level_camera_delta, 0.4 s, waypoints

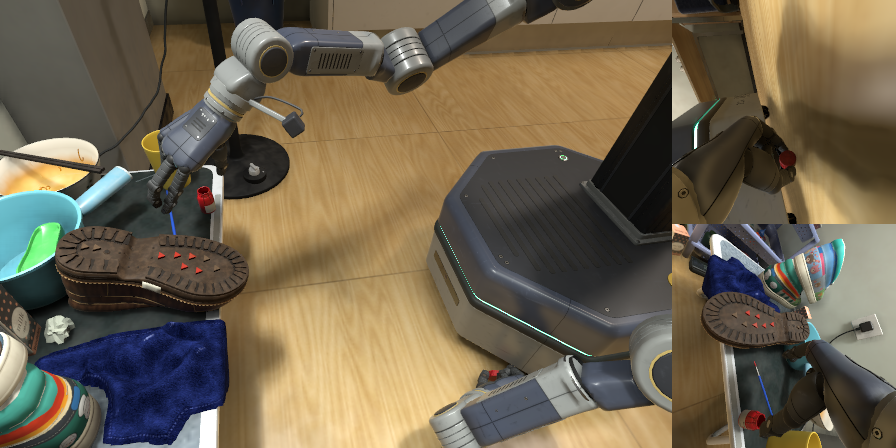R -215 422 491, -32 93 17, -59 -5 -81, 96, tips 15 -12 123, 23 103 125, 6 106 126, -10 40 66, -21 39 59. L 345 776 341, 13 57 81, -99 0 16, 10, tips 15 -30 124, 16 -65 125, 6 -45 63, -10 -43 56, -22 -42 51. Camera 794, 2 71 70, 100 -3 0

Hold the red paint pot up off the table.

R500500500500500501471t500523501i500489501m500481500r500500500l501500500 L490476475500501500490t502483495i502518494m500500500r500500500l500500500
